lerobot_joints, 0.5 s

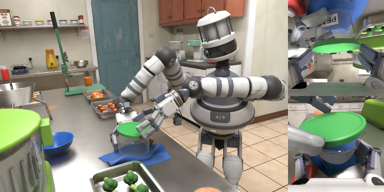R joints 154 -3 -39 110 116 -81 41, 544 -270 33, 78 52 -35, 56 -83 1, 104. L joints 126 -7 87 63 -98 -35 22, 546 -252 100, 51 -71 -49, 84 53 9, 119. Torso joints 389. Camera 1141 21 386, -89 -36 -27, -36 93 -5
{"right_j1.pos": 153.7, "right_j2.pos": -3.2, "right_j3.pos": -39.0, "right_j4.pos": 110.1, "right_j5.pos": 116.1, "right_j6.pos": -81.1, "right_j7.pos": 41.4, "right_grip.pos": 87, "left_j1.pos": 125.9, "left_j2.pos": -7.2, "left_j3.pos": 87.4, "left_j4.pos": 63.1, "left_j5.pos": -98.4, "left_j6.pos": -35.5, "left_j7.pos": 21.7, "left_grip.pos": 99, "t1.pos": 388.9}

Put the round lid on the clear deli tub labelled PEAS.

{"right_j1.pos": 153.7, "right_j2.pos": -3.3, "right_j3.pos": -39.0, "right_j4.pos": 110.0, "right_j5.pos": 115.9, "right_j6.pos": -80.9, "right_j7.pos": 41.6, "right_grip.pos": 83, "left_j1.pos": 125.1, "left_j2.pos": -7.1, "left_j3.pos": 86.1, "left_j4.pos": 63.7, "left_j5.pos": -99.7, "left_j6.pos": -34.2, "left_j7.pos": 23.0, "left_grip.pos": 92, "t1.pos": 388.8}
